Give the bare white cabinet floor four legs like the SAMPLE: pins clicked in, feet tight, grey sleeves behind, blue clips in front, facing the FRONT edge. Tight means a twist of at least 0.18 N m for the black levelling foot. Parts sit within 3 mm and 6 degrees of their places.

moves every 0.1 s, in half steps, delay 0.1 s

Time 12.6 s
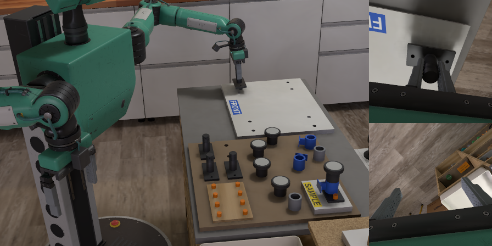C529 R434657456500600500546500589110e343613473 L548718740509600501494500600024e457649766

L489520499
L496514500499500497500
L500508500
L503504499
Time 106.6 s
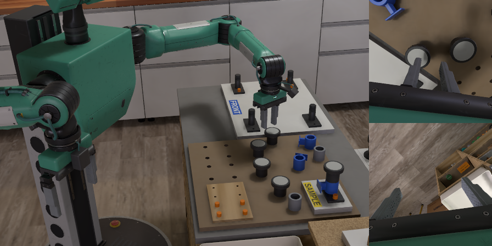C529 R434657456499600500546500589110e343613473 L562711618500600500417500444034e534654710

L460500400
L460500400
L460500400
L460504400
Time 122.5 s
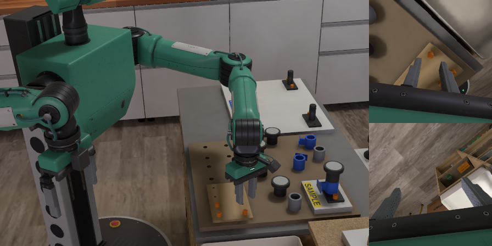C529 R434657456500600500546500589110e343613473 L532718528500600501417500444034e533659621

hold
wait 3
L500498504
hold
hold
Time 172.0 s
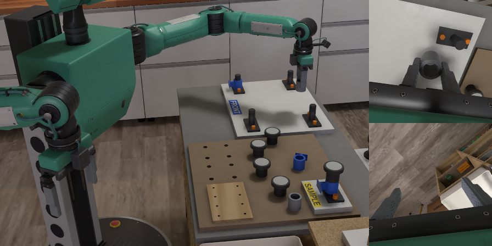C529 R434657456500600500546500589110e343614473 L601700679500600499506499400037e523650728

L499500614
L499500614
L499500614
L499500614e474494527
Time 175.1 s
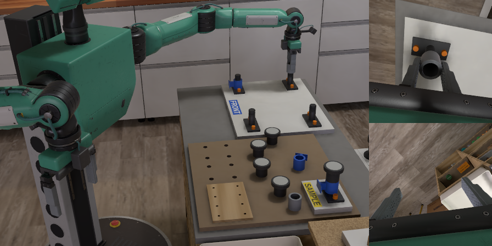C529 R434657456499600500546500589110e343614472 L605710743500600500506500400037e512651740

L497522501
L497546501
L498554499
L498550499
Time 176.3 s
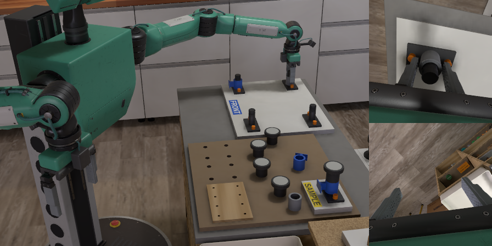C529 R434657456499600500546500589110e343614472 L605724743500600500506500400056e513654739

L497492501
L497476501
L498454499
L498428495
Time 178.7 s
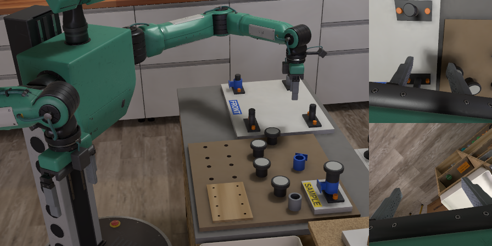C529 R434657456499600500546500589110e343614472 L588696645500600500489500401062e529648720

L479498394500506500500
L477500393500506500500
L480502393498504499500
L480504393498504499500
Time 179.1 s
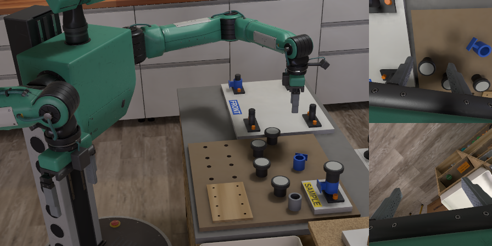C529 R434657456499600500546500589110e343614472 L584696621500600501486501401062e537648704

Re503498499 L480504395500506500500e525496413
L480506395
L480506393498504499500
L480508393498506499500
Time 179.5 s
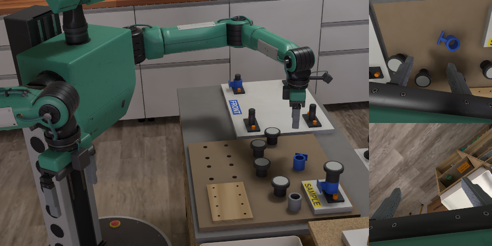C529 R434657456499600500546500589110e343614472 L580698598500600501483501402062e543648686

L480508395
L480512395498504499500
L480514395498506499500
L480516395500506500500
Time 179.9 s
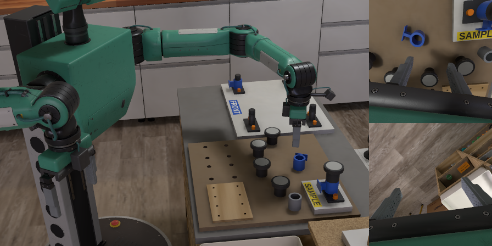C529 R434657456499600500546500589110e343614472 L576700574500600500479500402062e544649665

L479518397500504500500
L480524400498504499500
L482528401498506499500
L483534411
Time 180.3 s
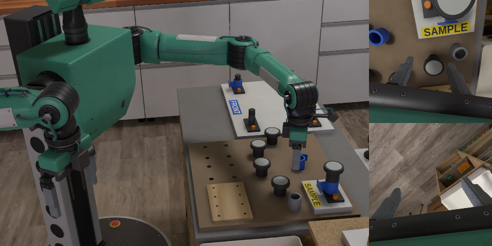C529 R434657456499600500546500589110e343614472 L572705551500600500475500403062e541651642

L485536423498504499500
L490536449
L494532474498502499500
L498520492
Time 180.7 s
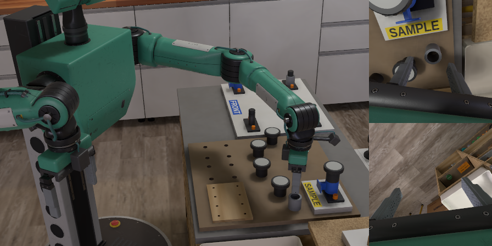C529 R434657456500600500546500589110e343614472 L569713536500600500473500404062e535655623

hold
hold
hold
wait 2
L500498504
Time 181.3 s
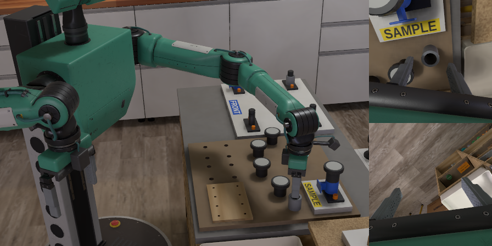C529 R434657456500600500546500589110e343614472 L569715535500600500472500404062e534657622

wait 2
L498498503
hold
L498500503
L496514503
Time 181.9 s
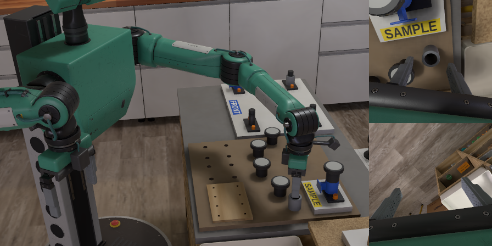C529 R434657456500600500546500589110e343614472 L569715535500600500472500404062e534657622

L495530502
L495540502
L496540503
L499530502
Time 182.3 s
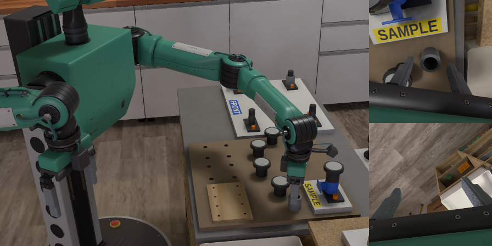C529 R434657456500600500546500589110e343614472 L569722535500600500472500404062e533660622

L498520503
L498510503
hold
hold
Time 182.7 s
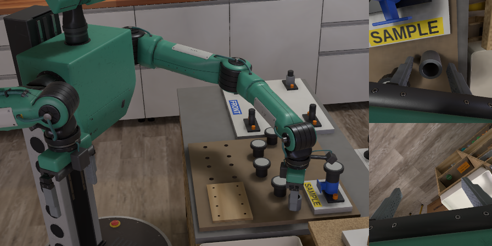C529 R434657456500600500546500589110e343614472 L569727535500600500472500404062e533662621

L499498502500500500465
hold
hold
hold
L500494504
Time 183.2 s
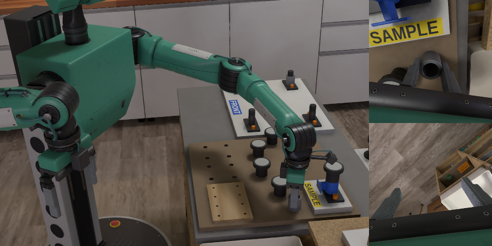C529 R434657456500600500546500589110e343614472 L569727535500600500472500404036e533662621

L500476504
L500452504
L501428510
L502414517
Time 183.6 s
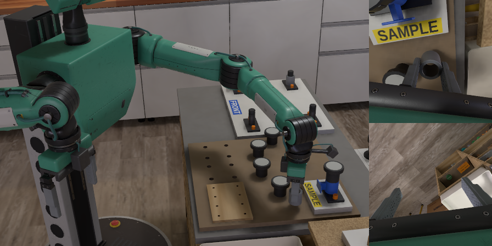C529 R434657456500600500546500589110e343614472 L569720535500600500472500404036e533660622

L507406529500500500500
L511408543
L518422563
L522442581
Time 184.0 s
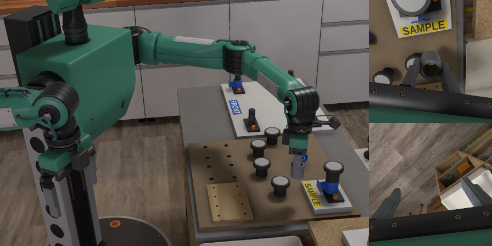C529 R434657456500600500546500589110e343614472 L571701542500600500472500404036e537650629

L525468594
L529490601
L529498603
L528498602
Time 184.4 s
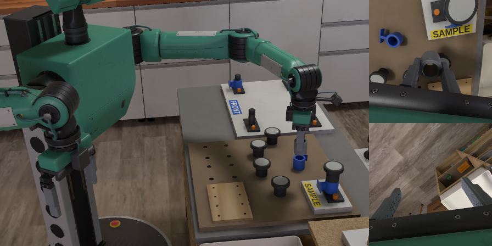C529 R434657456500600500546500589110e343614472 L577695563500600500472500404036e543647648

L528498602
L528500602
L529500603
L529498603
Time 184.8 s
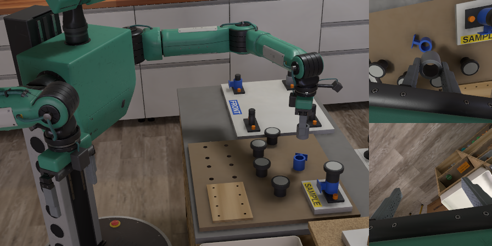C529 R434657456500600500546500589110e343614472 L583695585500600500472500404036e544647668

L528498602e491498578
L529498601e489498574
Re505492498 L530500602e487498568
L529502603
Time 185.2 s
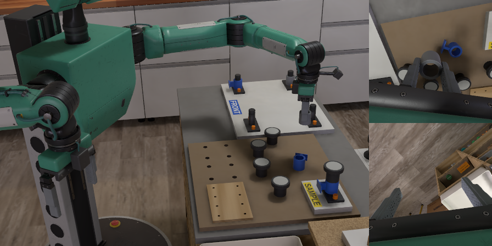C529 R434657456500600500546500589110e343614472 L590695607500600500472500404036e543647685

L528502602
L529502601
L528506602
L528508602
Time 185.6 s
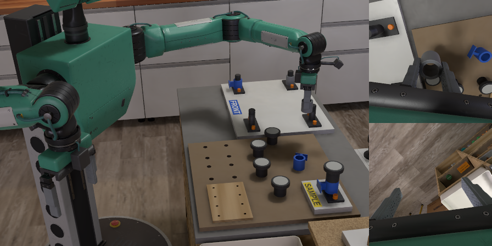C529 R434657456500600500546500589110e343614472 L596696629500600500472500404036e539648700

L529508601501500498500
L530510599
L526514592
L522516581
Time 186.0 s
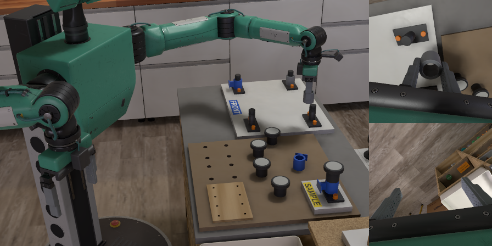C529 R434657456500600500546500589110e343614472 L603699650500600500472500404036e534649712

L517518560
L510518540
L503512520
hold
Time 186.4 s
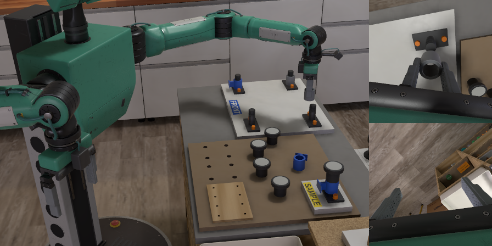C529 R434657456499600500546500589110e343614472 L606703662500600500472500404036e531650717

hold
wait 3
L498498499
hold
hold
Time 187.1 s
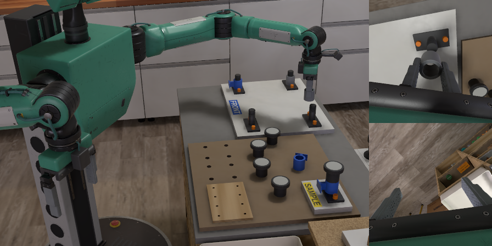C529 R434657456499600500546500589110e343614472 L606703662500600500472500404036e530651717

hold
L511506497
L522514494
L519520495
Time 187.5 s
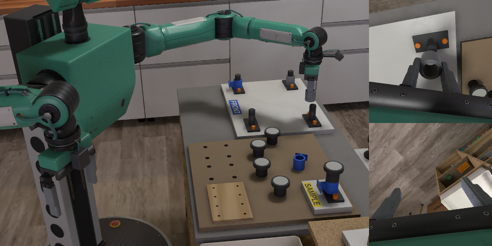C529 R434657456500600500546500589110e343614472 L608704661500600500472500404036e531651716

L511520497
L502518501
L499516502
L499510502
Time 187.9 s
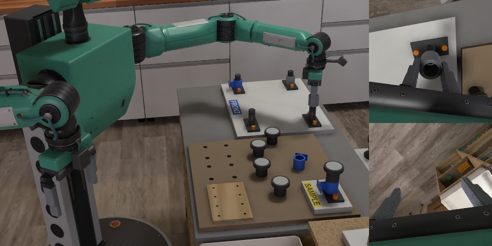C529 R434657456499600500546500589110e343614472 L610709661500600500472500404036e533652713

hold
hold
hold
L497522501
L497546501
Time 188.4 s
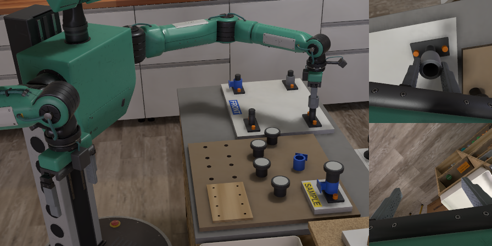C529 R434657456499600500546500589110e343614472 L610710661500600500472500404036e533653713

L499556502
L499552502e505512491
L497536501
L498518499
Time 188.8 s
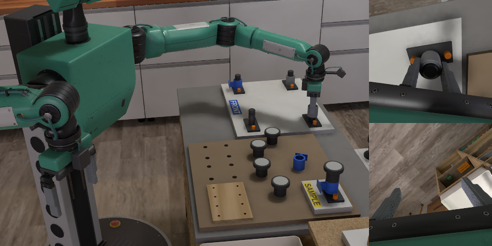C529 R434657456499600500546500589110e343614472 L610721661500600500472500404036e533656713

hold
L497500501
hold
hold
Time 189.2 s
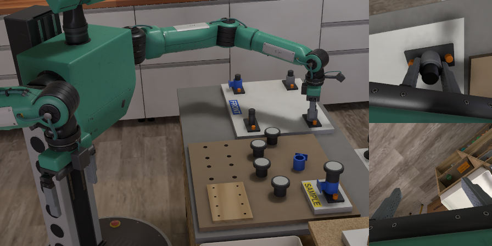C529 R434657456499600500546500589110e343614472 L610724661500600500472500404036e533657712

L499496502500500500526
hold
L498496499
L498494499
L497478501
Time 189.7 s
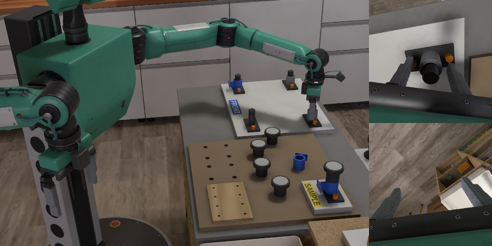C529 R434657456499600500546500589110e343614472 L610724661500600500472500404062e533657712

L499458502500504500500
L498434499500516500500
L497418494500528500500
L493414480500538500500
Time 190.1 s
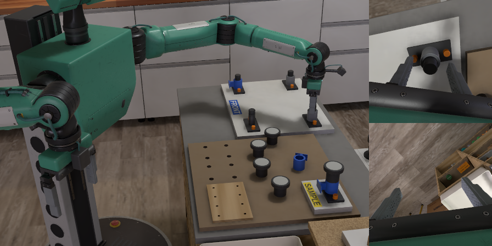C529 R434657456499600500546500589110e343614472 L610715660500600500467500406062e533654713

L485424462500546500500
L474452435500550500500
L467482415500550500500
L463498406500550500500
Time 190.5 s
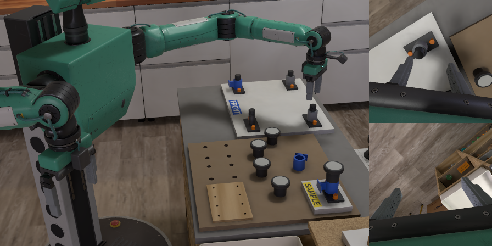C529 R434657456499600500546500589110e343614472 L607700652500600500438500421062e534649711

L463500406500548500500
L463500406500548500500e521496450
L463500406499548502500
L463500406497550501500
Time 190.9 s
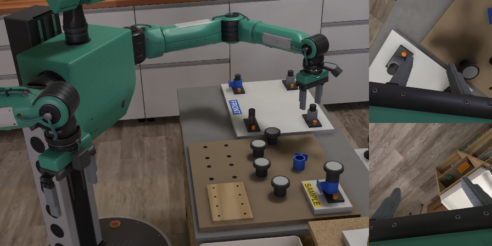C529 R434657456499600500546500589110e343614472 L599700631500600501414501449062e538649702

L463504406498550499500
L465508407500548500500
L465512407500548500500
L465520410500550500500
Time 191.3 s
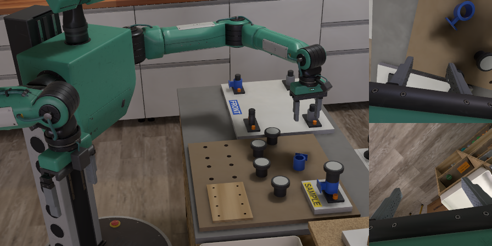C529 R434657456499600500546500589110e343614472 L592701610500600500401500485062e542650689

L465530414500548500500
L470538426497544501500
L477544439497540501500
L485542462498532499500
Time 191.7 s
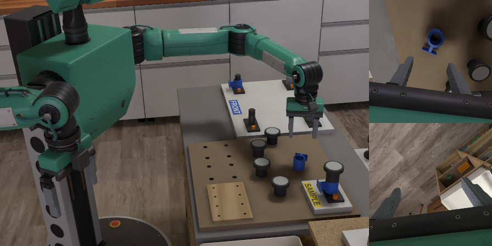C529 R434657456500600500546500589110e343614472 L585708591500600500402500521062e544653675

L490536481498522499500
L496518495500512500500
L497506501
hold
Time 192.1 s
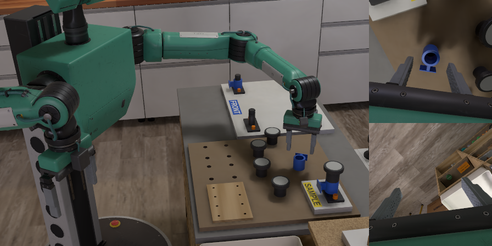C529 R434657456500600500546500589110e343614472 L583715585500600500408500538062e544657670

hold
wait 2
L500498504
hold
hold
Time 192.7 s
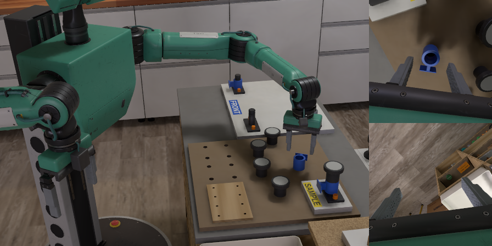C529 R434657456500600500546500589110e343614472 L583715585500600500408500538062e544657670

hold
L498514503
L498532503
L498542503
L499538502
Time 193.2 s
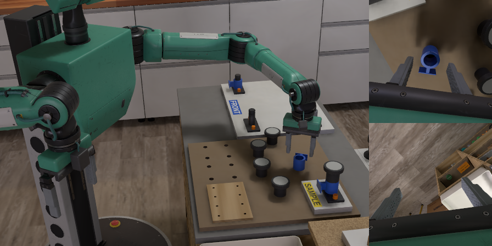C529 R434657456500600500546500589110e343614472 L583719586500600500408500538062e544658670

L499532502
L499522502
hold
L499502502
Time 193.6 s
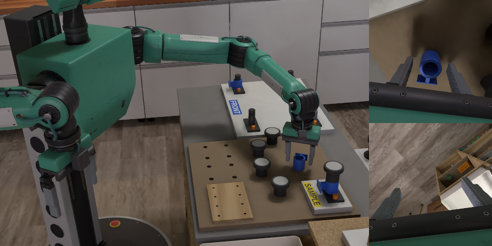C529 R434657456500600500546500589110e343614472 L583726585500600500408500538062e544662670

hold
hold
L498498503498502499464
hold
L501498503500500500500
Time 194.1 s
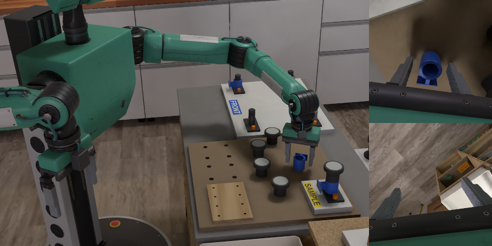C529 R434657456500600500546500589110e343614472 L582727585500600500408500539062e544662670

hold
L499498502
hold
L498494503500498500500e501490498
